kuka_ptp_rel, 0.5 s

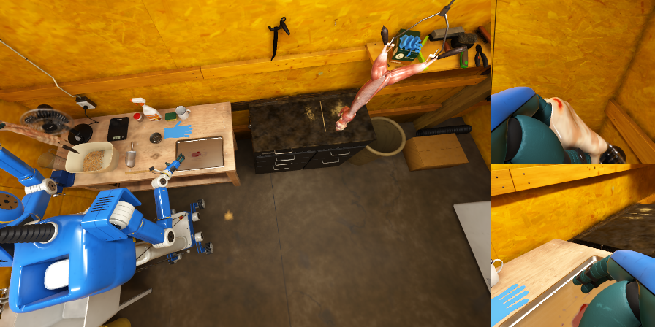R joints -29 8 0 126 -24 -47 102, 435 -341 1048, 74 19 -65, 25 -97 0, 96, tips 15 -12 123, 21 106 124, 4 106 125. L joints 52 24 5 112 -16 -109 91, 656 332 1485, 83 -9 -55, -10 -99 0, 0, tips 16 -40 124, 22 -50 126, 4 -46 124. Torso joints 858. Base. Camera -113 -795 2231, 31 -2 -95, -25 -97 -6

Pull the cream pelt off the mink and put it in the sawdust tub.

R: PTP_REL {A1 0.03, A2 -0.25, A3 -0.23, A4 0.12, A5 -0.41, A6 -0.15, A7 -0.06}
L: PTP_REL {A1 -0.18, A2 0.12, A3 0.34, A4 -0.08, A5 0.25, A6 0.25, A7 -0.08}
SET_base({forward 0.7, left 1.0, turn_left -0.01})
